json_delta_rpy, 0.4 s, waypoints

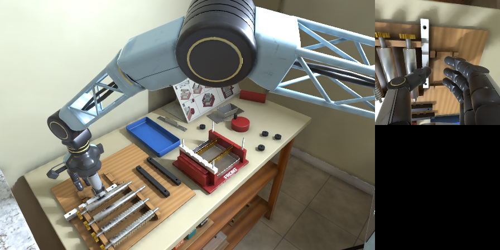R 878 339 52, 10 -1 -99, 98 -16 10, 29, tips 0 -27 176, 30 24 178, 0 25 178, -30 24 178. Base. Camera 275 586 697, 50 -64 -59, -80 -60 -3

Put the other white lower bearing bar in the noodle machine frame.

{"arm": {"position": {"x": 2.0, "y": 9.7, "z": -6.8}, "rotation": {"roll": -0.2, "pitch": 0.1, "yaw": -0.1}, "thumb": {"thumb_x": 0.0, "thumb_y": -0.3, "thumb_z": -0.1}, "index": {"index_x": 0.0, "index_y": 0.6, "index_z": 0.7}, "middle": {"middle_x": 0.0, "middle_y": 0.1, "middle_z": -0.1}, "ring": {"ring_x": 0.0, "ring_y": 0.1, "ring_z": -0.1}}, "base": {"forward": 0.1, "left": 0.0, "turn_left": 0.0}}
